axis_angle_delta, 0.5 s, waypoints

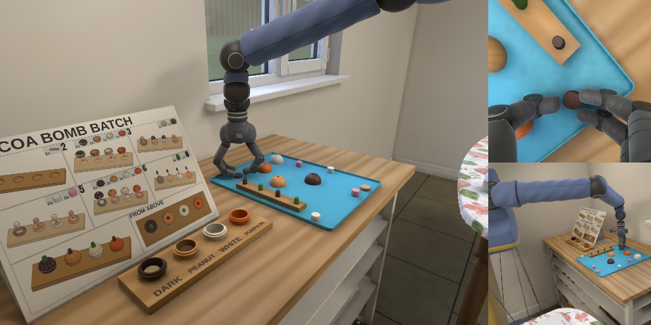R 915 -57 16, 0 -1 -100, 57 82 -1, 22, tips 0 -23 159, 15 22 161, -15 21 160. Base. Camera 173 450 415, 76 -54 -37, -58 -81 -1

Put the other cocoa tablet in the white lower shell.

position: 0.2 0.4 -0.2; rotation: -0.12 0.99 -0.03 0.1; gripper: 1.7; thumb: 0.0 0.4 0.0; index: 0.0 -0.5 0.0; middle: 0.0 -0.5 0.0
base: 0.0 0.0 0.0
